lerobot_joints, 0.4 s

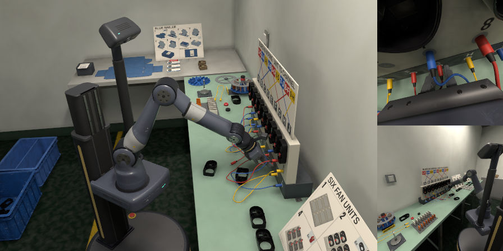R joints -27 40 80 19 20 -25, 614 306 50, 53 39 -75, 60 -80 0, 23. Torso joints 355. Base. Camera 1048 -874 956, -51 70 -49, 83 55 -6
{"j1.pos": -26.6, "j2.pos": 39.6, "j3.pos": 80.0, "j4.pos": 19.0, "j5.pos": 20.4, "j6.pos": -25.5, "grip.pos": 21, "t1.pos": 355.0, "forward.pos": 0.0, "left.pos": 0.0, "turn_left.pos": 0.0}

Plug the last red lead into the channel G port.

{"j1.pos": -26.3, "j2.pos": 36.5, "j3.pos": 82.0, "j4.pos": 19.2, "j5.pos": 21.2, "j6.pos": -25.8, "grip.pos": 24, "t1.pos": 355.1, "forward.pos": -0.2, "left.pos": -0.1, "turn_left.pos": 0.0}
